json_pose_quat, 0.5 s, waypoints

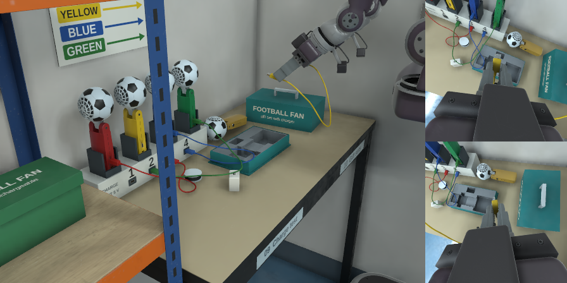R 427 11 267, 66 27 -70, 37 -93 0, 11. L 411 215 270, 71 16 -69, 21 -98 0, 15. Base. Camera -77 1184 553, 55 -73 -41, -81 -59 -2
{"right": {"position": [0.427, 0.011, 0.267], "rotation": [0.074, -0.905, -0.172, -0.381], "gripper": 0.011}, "left": {"position": [0.411, 0.215, 0.270], "rotation": [0.044, -0.913, -0.097, -0.393], "gripper": 0.015}, "base": [0.000, 0.000, 0.000]}

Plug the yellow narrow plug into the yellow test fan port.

{"right": {"position": [0.433, 0.010, 0.281], "rotation": [0.033, -0.922, -0.076, -0.377], "gripper": 0.000}, "left": {"position": [0.428, 0.229, 0.280], "rotation": [0.001, -0.915, -0.006, -0.404], "gripper": 0.000}}
